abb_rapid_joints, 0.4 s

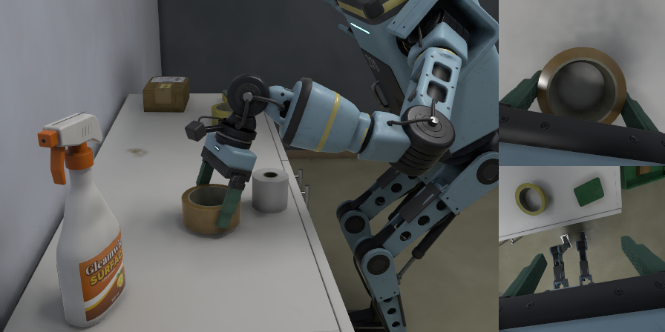R joints 151 41 -81 104 -59 110 -109, 424 -189 332, 0 0 -100, 0 -100 0, 110. L joints 68 58 -20 87 52 -91 28, 571 541 32, 31 13 -94, 37 -93 -1, 102. Torso joints 347. Camera 570 1347 453, -8 -92 -39, -100 8 1
T_ROB_R: MoveAbsJ [151.5,40.8,-81.3,104.1,-59.2,110.5,-109.2], vmax, fine, tool0;
T_ROB_R: g_MoveTo 110.0;
T_ROB_L: MoveAbsJ [67.9,58.0,-19.9,87.0,52.0,-90.7,28.0], vmax, fine, tool0;
T_ROB_L: g_MoveTo 102.2;
Set_torso [347.0];

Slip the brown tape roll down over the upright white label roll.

T_ROB_L: MoveAbsJ [68.8,63.5,-14.9,99.5,58.4,-101.4,34.2], vmax, fine, tool0;
T_ROB_L: g_MoveTo 92.3;
